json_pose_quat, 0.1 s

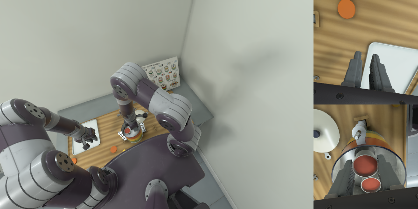R 315 -14 167, 0 0 -100, -100 4 0, 43. L 355 261 160, 0 0 -100, 4 100 0, 18. Base. Camera 4 -30 888, 47 -24 -85, -45 -89 0
{"right": {"position": [0.315, -0.014, 0.167], "rotation": [0.000, 0.693, -0.721, 0.001], "gripper": 0.043}, "left": {"position": [0.355, 0.261, 0.160], "rotation": [0.000, -0.020, -1.000, 0.001], "gripper": 0.018}, "base": [0.000, 0.000, 0.000]}

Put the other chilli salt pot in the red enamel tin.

{"right": {"position": [0.315, -0.014, 0.165], "gripper": 0.039}}
